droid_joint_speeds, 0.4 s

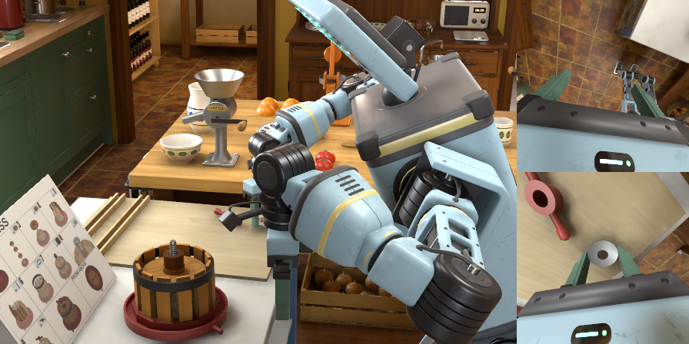R joints 88 81 -90 110 -102 68 80, 388 -450 36, 1 1 -100, -75 -66 -1, 50. L joints 134 90 -85 130 -72 110 -137, 307 411 310, -1 0 -100, 0 -100 0, 110. Torso joints 439. Base. Camera 274 1507 944, 6 -93 -37, -100 -6 0

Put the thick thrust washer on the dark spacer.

[0.27, -0.10, 0.15, 0.19, 0.14, 0.42, -0.05, 0.63, -0.01, -0.01, -0.01, -0.01, -0.01, 0.00, 0.00, 0.00, 0.000, 0.000, 0.000, 0.000]
